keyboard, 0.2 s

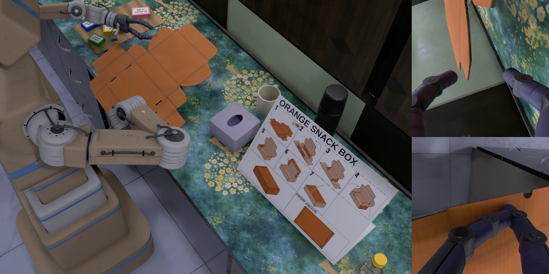R -307 1214 958, -18 83 53, -56 -53 64, 0, tips 0 26 137, 0 33 156. L -223 1110 1350, 94 14 -30, -5 95 29, 51, tips 0 34 146, 0 -33 146. Base. Camera 2006, 0 80 60, 100 0 0

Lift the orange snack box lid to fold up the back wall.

R> thumb 0 -1 0 index 0 1 1 L> d2 r1 s4 e1 x1 thumb 0 3 1 index 0 -5 1
